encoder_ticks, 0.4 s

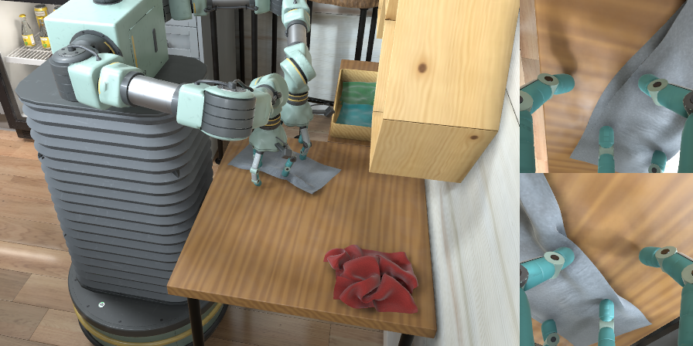R joints 93 20 -111 111 -118 83 56, 423 -55 21, 0 0 -100, -98 -18 0, 75, tips 0 -45 146, 39 23 146, -39 23 147. L joints 94 21 -112 101 -114 82 6, 473 73 21, 0 0 -100, 65 -76 0, 74, tips 0 45 147, 39 -23 147, -39 -22 147. Torso joints 262. Base. Camera 621 -1096 846, -16 77 -62, 98 21 0
3109,2277,782,3309,701,2992,2690,75,0,-45,146,39,23,146,-39,23,147,3113,2291,777,3199,748,2979,2121,74,0,45,147,39,-23,147,-39,-22,147,262,0,0,2048

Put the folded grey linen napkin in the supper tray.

3100,2276,778,3305,692,2986,2693,75,0,-45,147,40,23,146,-39,22,147,3103,2288,774,3195,740,2972,2126,75,0,45,147,39,-23,147,-39,-22,147,262,0,0,2048
